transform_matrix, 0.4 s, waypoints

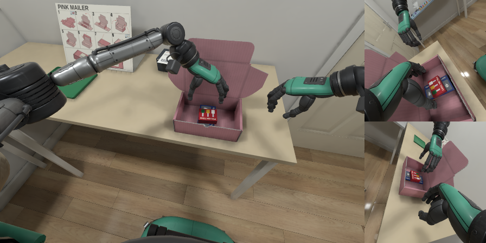R 498 -200 924, 4 9 -100, 44 89 9, 27, tips 15 26 124, 21 68 125, 4 68 125, -12 69 121, -27 71 109. L 522 27 917, -1 0 -100, -9 100 0, 88, tips 15 5 124, 21 -98 125, 4 -98 125, -13 -99 122, -27 -98 106. Base. Head 12 45. Camera 134 17 1285, 59 15 -79, 20 -98 -3
right matrix: -0.898 0.439 0.037 0.498 0.440 0.894 0.087 -0.200 0.005 0.094 -0.996 0.924; gripper: 0.027; thumb: 0.015 0.026 0.124; index: 0.021 0.068 0.125; middle: 0.004 0.068 0.125; ring: -0.012 0.069 0.121; little: -0.027 0.071 0.109
left matrix: -0.996 -0.088 -0.006 0.522 -0.088 0.996 -0.003 0.027 0.006 -0.002 -1.000 0.917; gripper: 0.088; thumb: 0.015 0.005 0.124; index: 0.021 -0.098 0.125; middle: 0.004 -0.098 0.125; ring: -0.013 -0.099 0.122; little: -0.027 -0.098 0.106
base: 0.000 0.000 0.000
head: 0.208 0.787

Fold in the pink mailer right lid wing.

right matrix: -0.814 0.577 -0.064 0.518 0.556 0.807 0.199 -0.201 0.166 0.127 -0.978 0.923; gripper: 0.044; thumb: 0.015 0.017 0.124; index: 0.021 0.076 0.125; middle: 0.004 0.077 0.125; ring: -0.012 0.078 0.121; little: -0.027 0.080 0.109
left matrix: -0.945 -0.326 -0.011 0.513 -0.326 0.945 -0.032 0.033 0.021 -0.027 -0.999 0.916; gripper: 0.060; thumb: 0.015 -0.011 0.124; index: 0.021 -0.084 0.126; middle: 0.004 -0.083 0.125; ring: -0.013 -0.085 0.122; little: -0.027 -0.084 0.109
